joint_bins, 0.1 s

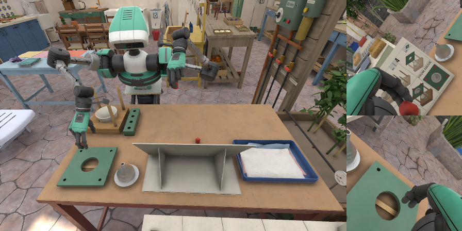R joints 136 32 -124 91 83 -60 63, 640 -146 132, -4 -9 -100, 100 -6 -3, 83, tips 15 -3 125, 24 94 125, 6 95 125, -10 41 66, -21 39 59. L joints 90 63 -29 117 79 -102 21, 480 268 325, 14 9 -99, -94 34 -10, 17, tips 16 -29 124, 24 -60 125, 6 -61 125, -10 -43 56, -22 -42 51. Torso joints 163. Base. Camera 1163 283 696, -77 -3 -63, -2 100 -3

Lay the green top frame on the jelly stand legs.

124 127 127 128 124 131 132 210 129 130 129 128 126 129 128 127 128 128 128 128 128 128 128 128 128 128 128 128 128 128 4 128 128 128 128 128 128 128 128 128 128 128 128 128 128 128 128 128 128 128
